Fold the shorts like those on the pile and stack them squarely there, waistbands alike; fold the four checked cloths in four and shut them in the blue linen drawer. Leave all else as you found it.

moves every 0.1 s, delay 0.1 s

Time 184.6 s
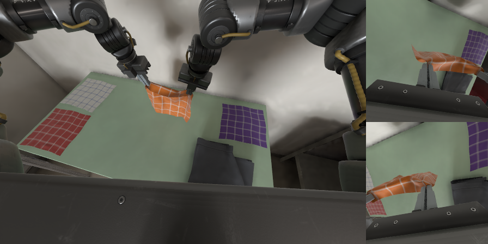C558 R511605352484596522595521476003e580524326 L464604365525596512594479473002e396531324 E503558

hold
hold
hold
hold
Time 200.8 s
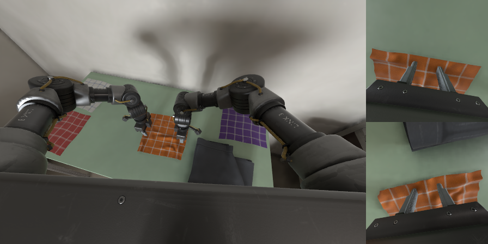C558 R504680334499600500480500402050e557580326 L449680345500600500521500598050e401579325 E503558

R500503499 L500503500
R500503499 L500503499
R500503499 L500503500
R500503500 L500504500
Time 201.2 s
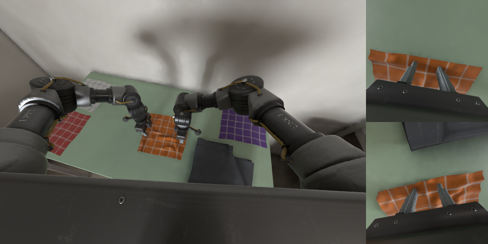C558 R504681334499600500479500402050e556581325 L449681345500600500521500598050e402580325 E503558

R500503500 L501504500
R500503500 L501504499
R500504500
L500504500
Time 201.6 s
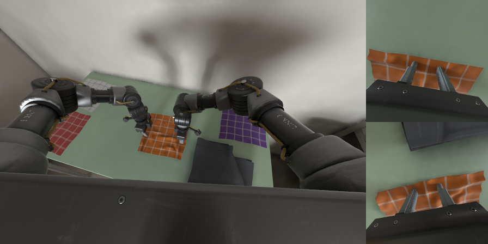C558 R504682334499600500480500402050e556581325 L449682346500600500521500598050e402580325 E503558

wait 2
R501503500500500500495 L500504500500500499495
hold
L500503500
L500503500500500500500
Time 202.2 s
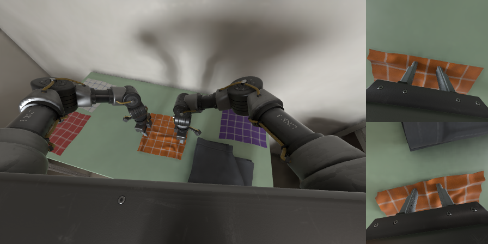C558 R504682334499600500480500402045e556581325 L449682346500600500521500598045e402580325 E503558

hold
hold
R500503501500500500495 L500503500500500500495
hold
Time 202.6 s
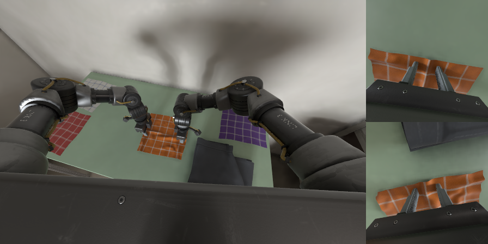C558 R504682334499600500480500402041e556581325 L449682346500600500521500598040e402580325 E503558

hold
hold
R501503500500500500494 L500503500500500499494
hold
hold
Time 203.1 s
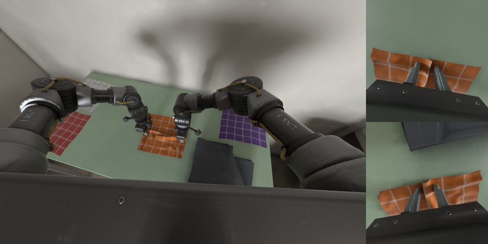C558 R504682334499600500480500402035e556581325 L449682346500600500521500598035e402580325 E503558

hold
R501503500500500500495 L500503500500500500495
hold
hold
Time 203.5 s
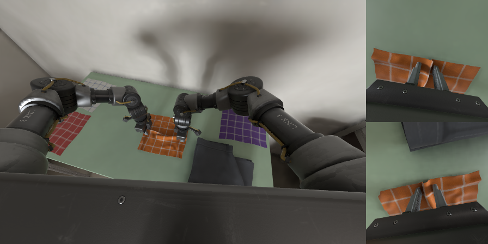C558 R504682334499600500480500402030e556581325 L449682346500600500521500598030e402580325 E503558

hold
R501503501500500500495 L499503500500500500495
hold
hold
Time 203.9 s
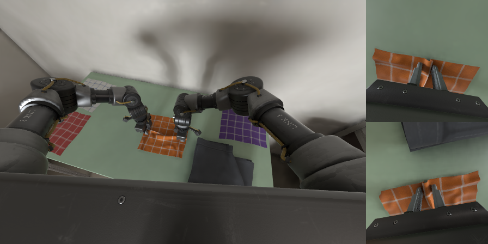C558 R504682334499600500480500402025e556581325 L449682346500600500521500598025e402580325 E503558

hold
R501503501500500500495 L499504500500500500494
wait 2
L500503501
R501504500500500500494 L500503501500500500495
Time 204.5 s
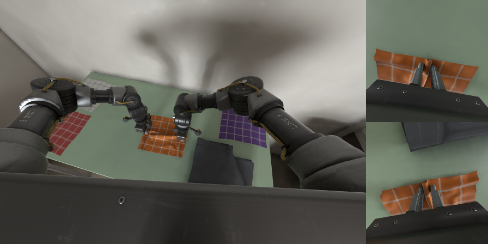C558 R504682334499600500480500402020e556581326 L449682346500600500521500598019e401580325 E503558

hold
R501503500 L499503500
hold
R501503500499500499493 L499503500500500500493
R501503500499500499493 L499504500500500500493
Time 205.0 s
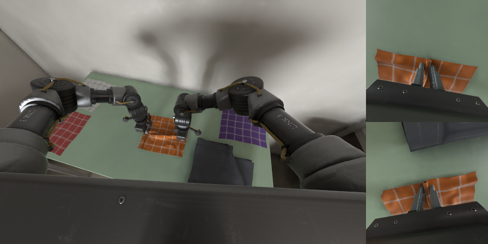C558 R504682334499600500480500402010e556581325 L449682346500600500521500598010e401580325 E503558

R500503500500500500495 L500503500500500500495
R501503500500500500495 L500503500500500500495
R501503500500500500495
hold
hold
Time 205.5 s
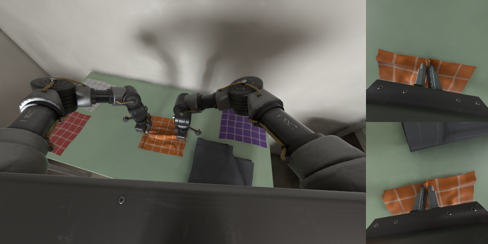C558 R504682334500600500480500402009e556581325 L449682346500600500521500598008e402580325 E503558

hold
hold
L499503500
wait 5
R501498501 L499497500
R501491501 L499491500
R500484501 L500483501
R500479500500501500500 L500479500
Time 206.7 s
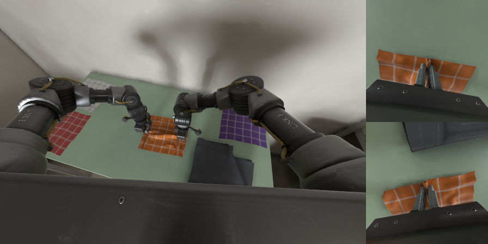C558 R505680334500600500480500402009e557580325 L449680345500600500521500598008e401579324 E503558

R501476500 L500476500
R500475500 L500475500
R500473501502500499500 L501473502501500499500
R501472503504501499500 L502471504503501499500
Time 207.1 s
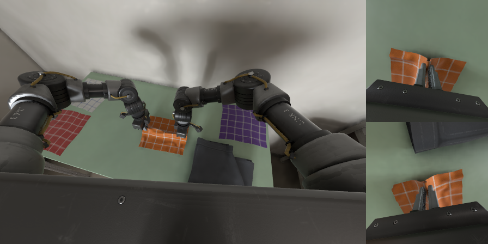C558 R505670334500600500479500402009e559573328 L449670346500600501521499598008e398573325 E503558

R502470505505501499500e501476505 L502470507505501499500
R503470506506501499500e499470505 L503470508506502499500
R504472508506501498500e496468504 L504473511507502498500
R504476509507502498500e495474502 L505476513507501498500
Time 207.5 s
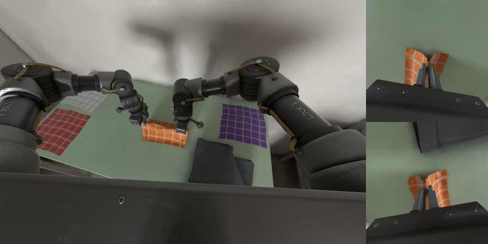C558 R505660336501600507478507403009e559566329 L450660348502600506522493597008e396568325 E503558

R505480512508502497500e495478501 L505480516508501498500
R506482515510502497500e495475501 L507482518509502498500
R507485517510501497500e493476500 L508485520510502498500e496494500
R507486518509501498500e495480499 L508486521510501497500e499492500
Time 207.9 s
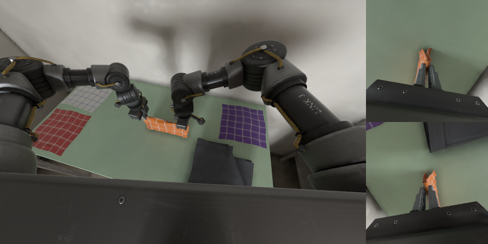C558 R507652340505598518476518405009e558556330 L452652354505598517524482595008e394563325 E503558

R507489518508502498500e497486499 L508488520509501497500e500492500
R506493515507502498500 L507493517507501498500e500499500
R504496509 L504496511
hold
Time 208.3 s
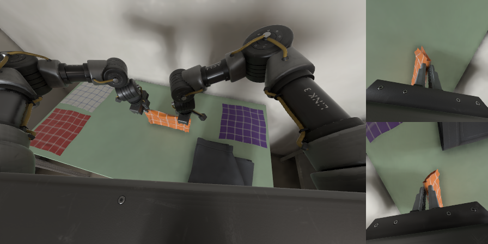C558 R510647347508596528474529408009e556549330 L455647362508596528525471592008e394561325 E503558

hold
hold
hold
hold
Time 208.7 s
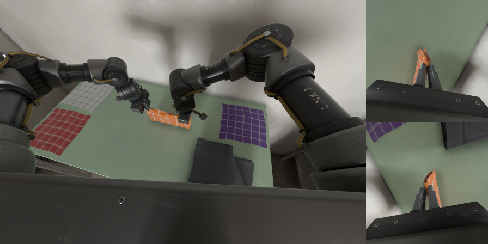C558 R510646348508595529474531408009e556549329 L455646363509595529525469592008e394561325 E503558

R500500500
hold
hold
hold
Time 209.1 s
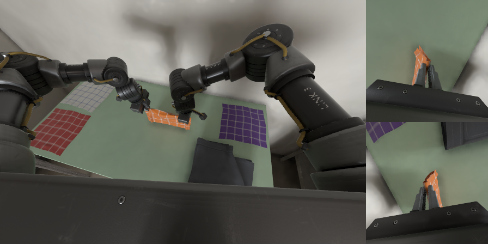C558 R510647348508595529474531408009e556549329 L455646363509595529525469592008e394561325 E503558

hold
hold
hold
hold
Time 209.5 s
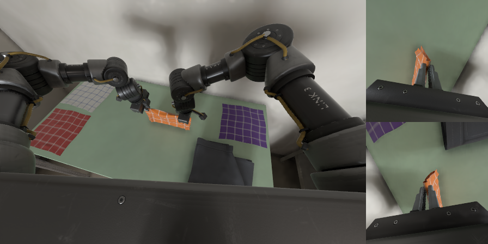C558 R510646348508595529474531408009e556549330 L455646363509595529525469592008e394561325 E503558

hold
hold
hold
hold
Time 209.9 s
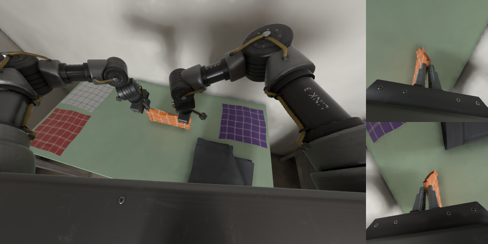C558 R510647348508595529474531408009e556549330 L455646363509595529525469592008e394561325 E503558

hold
hold
hold
R500505498 L501505498
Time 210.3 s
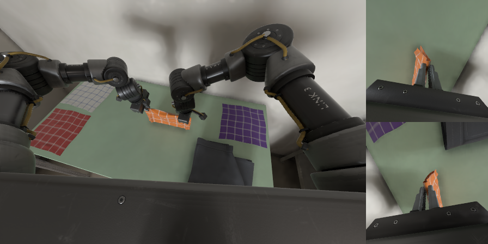C558 R510647348508595529474531408009e556549330 L455646363509595529525469592008e394561325 E503558

R499510496500499500500 L500511495
R498514493 L500515493
R497514492 L499514492501500500500
R496513488501500500500 L497512489
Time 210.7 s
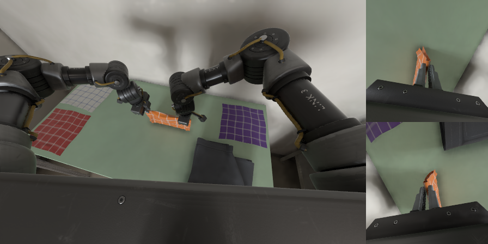C558 R510650346508595529475530408009e555552329 L455650361508595529525469592008e394563325 E503558

R496511485 L496511485
R495509481 L495510481
R495509478 L494510477
R494510476 L493509476
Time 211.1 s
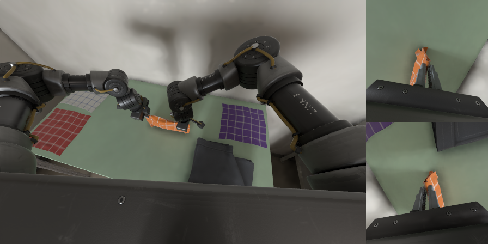C558 R508654341508595530475531408009e552556329 L454655356509595530525469592008e392567323 E503558

R494511476501500500500 L493511476
R493513477 L494513477501500500500
R494515478 L494515478
R494516479e486513495 L494516478
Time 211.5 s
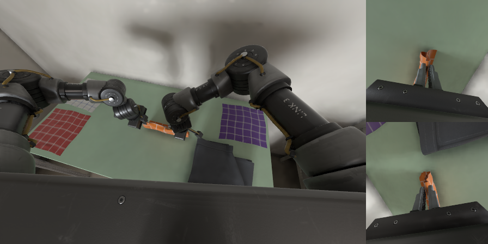C558 R506659332508595531475532409009e548560328 L451659347508595531525468591008e388571320 E503558

R495517479e485513494 L494517480
R495517480501500500500 L495517480
R495517480 L495517480501500500500e493513491
R495517480 L495517481e492512491
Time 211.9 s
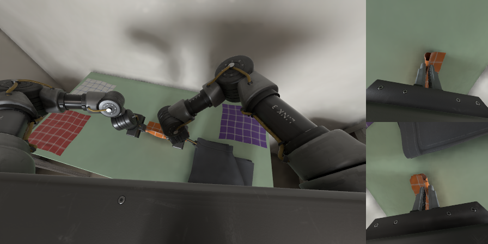C558 R504666324508595531475532409009e542566325 L449666339508595531525468591008e385576316 E503558

R495516481 L495516481e492512490
R496515483501500499500 L496515483501500499500e492511489
R496513484 L496514483e492512488
R496513484 L495513484
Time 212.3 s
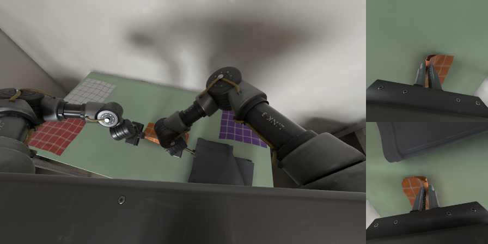C558 R502672316509594532475533409009e536572322 L447672331509594532525467591008e382581312 E503558

R496511485 L496511486
R497510487 L497510487
R497508489 L497508489
R498505493
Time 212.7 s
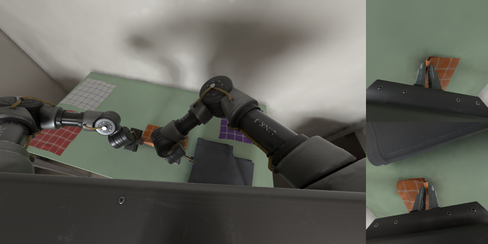C558 R500676311509594533475534409009e533577319 L445677326509594533525466591008e380585308 E503558

L499502497
hold
L501500500
hold
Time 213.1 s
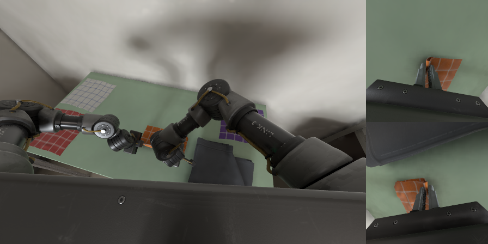C558 R500678309509594533475534409009e531579318 L445678324509594533525466591008e379586307 E503558

hold
hold
R500500500501500500508 L500500500501500500509
R501500500501500500510 L500499500501500500510
R501499500500500500506 L500499500500500500506
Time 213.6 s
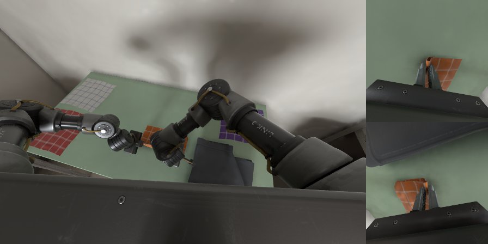C558 R500678309509594533475534409010e531579318 L445678324509594533525466591008e379586307 E503558

R500499499500500500506 L500499500500500500507
R500499499 L500499500
R500499499 L499498499
R501499499
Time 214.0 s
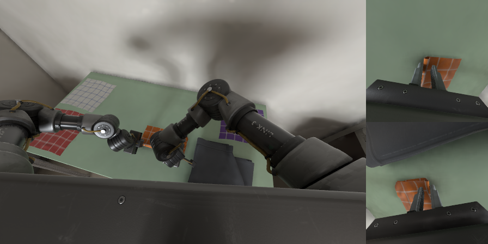C558 R500677308509594533475534409022e531579318 L445677324509594533525466591021e378586307 E503558

R501498498 L498498499
R504498497499500501500 L496499498499500501500
R506498495 L493498498
R509499493498500501500 L490498498498500501500
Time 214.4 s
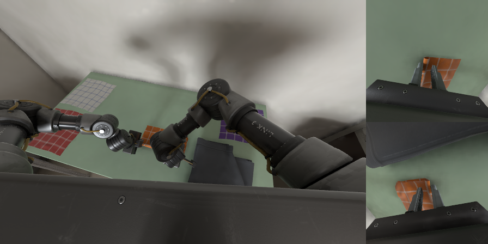C558 R500677308509594533475534409022e532578319 L444677323509594533525466591021e378585306 E503558

R510498492498500500508 L487497498498500500509
R511497492498500500500 L487497499498500500500
R511496492498500501500 L486496499498500500500
R513495492497500501500 L486495500497500501500
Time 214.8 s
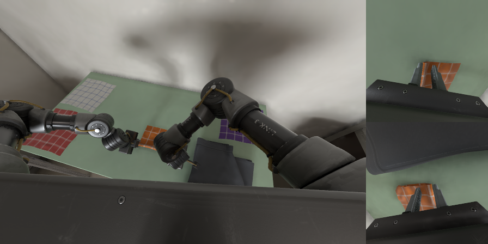C558 R504676305508595530475531408030e535578320 L439676323508595530525469592030e373582303 E503558

R514493493496500501500 L485493501496500502500
R513491493496500501500 L487491501496500501500
R511489495495500501500 L488489501495500501500
R508487496494500501500e515487508 L490487500494500502500
